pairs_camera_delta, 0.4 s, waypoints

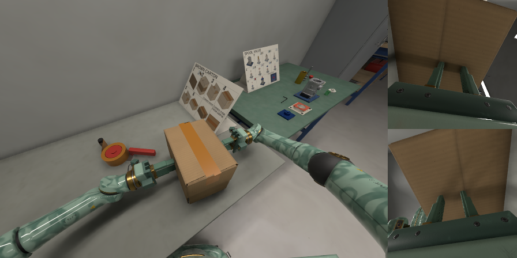R 107 82 553, -91 30 -28, 1 70 71, 36. L -85 138 494, 91 -29 28, 0 -69 -72, 37. Base. Head -3 46. Camera 570, 0 -70 -72

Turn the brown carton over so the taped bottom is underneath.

R: position x=-7 y=+3 z=-2 rotation rx=+0.0 ry=+0.3 rz=+0.3 | L: position x=+5 y=-2 z=+2 rotation rx=-0.1 ry=-0.1 rz=+0.0 | base forward=+0 left=+0 turn_left=+0.0
